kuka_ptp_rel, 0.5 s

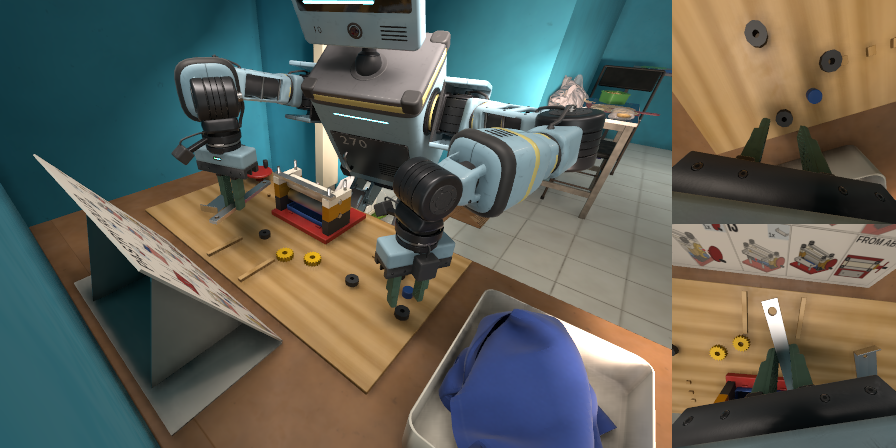R joints 140 15 -96 70 -76 93 46, 607 -75 133, -1 0 -100, 15 -99 0, 17. L joints 139 45 -106 83 -80 85 84, 602 312 64, 0 0 -100, -74 67 0, 39. Torso joints 262. Base. Camera 1002 401 470, -72 -42 -55, -51 86 2

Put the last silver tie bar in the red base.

R: PTP_REL {A1 0.01, A2 2.51, A3 2.28, A4 8.78, A5 -0.28, A6 0.83, A7 -27.32}
R: GRIP(0.0)
L: PTP_REL {A1 -0.73, A2 -0.14, A3 -0.18, A4 -0.19, A5 -0.21, A6 -0.53, A7 -0.06}
SET_torso({t1 5.2})
